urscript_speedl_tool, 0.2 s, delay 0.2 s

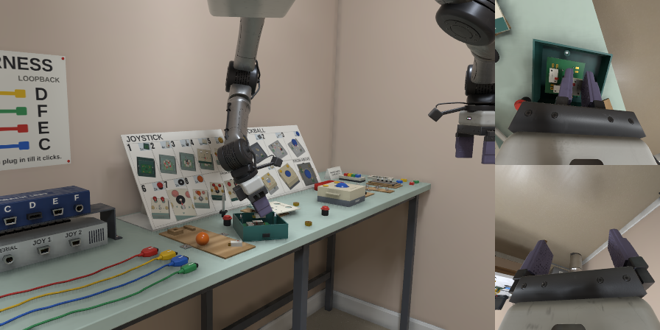R 538 115 938, 0 100 0, -5 0 100, 94. L 47 289 1089, 46 88 12, 25 0 -97, 18. Base. Camera 362, 0 15 99, 100 -1 0

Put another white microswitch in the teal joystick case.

speedl(in_tool([0.000, 0.000, 0.000, 0.00, 0.00, 0.00]), a=5) # right
rq_move(0) # right
speedl(in_tool([0.000, -0.001, 0.003, 0.00, 0.00, 0.00]), a=5) # left
rq_move(226) # left
set_base([0.000, 0.000, 0.00])
